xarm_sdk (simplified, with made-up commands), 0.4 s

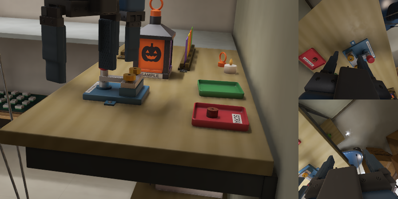R 570 -79 158, 0 0 -100, 0 -100 0, 94. L 433 185 123, 0 0 -100, -96 28 0, 60. Camera 933 -463 280, -52 80 -31, 83 56 5
right.set_servo_cartesian([569.7, -79.4, 157.6, 179.9, 0.0, 0.0])
right.set_gripper_position(850)
left.set_servo_cartesian([432.9, 184.7, 122.8, -179.9, 0.0, -106.5])
left.set_gripper_position(546)

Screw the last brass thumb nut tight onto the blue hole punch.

right.set_servo_cartesian([569.9, -79.5, 157.5, 180.0, 0.0, 0.0])
left.set_servo_cartesian([437.9, 156.7, 132.8, -180.0, -0.5, -105.4])
